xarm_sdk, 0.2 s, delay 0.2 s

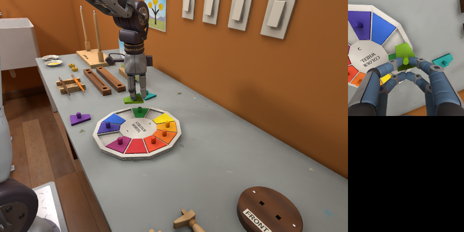R 737 241 880, 6 5 -100, 47 88 7, 8, tips 18 -12 146, 18 12 146, -18 6 143, -18 -6 143. Camera 452 -352 1201, 51 68 -53, 82 -58 4
arm.set_servo_cartesian([737.0, 241.1, 879.9, 176.0, 1.9, 151.5])
arm.set_gripper_position(55)
arm.move_thumb(18.3, -12.3, 145.6)
arm.move_index(18.4, 11.8, 145.6)
arm.move_middle(-18.4, 5.6, 143.0)
arm.move_ring(-18.4, -5.7, 143.0)

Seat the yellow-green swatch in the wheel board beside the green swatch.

arm.set_servo_cartesian([776.4, 207.0, 867.9, 177.4, 5.8, 186.6])
arm.set_gripper_position(0)
arm.move_thumb(18.3, -0.9, 140.7)
arm.move_index(18.4, -5.7, 137.5)
arm.move_middle(-18.4, -4.7, 137.8)
arm.move_ring(-18.4, 4.6, 137.7)
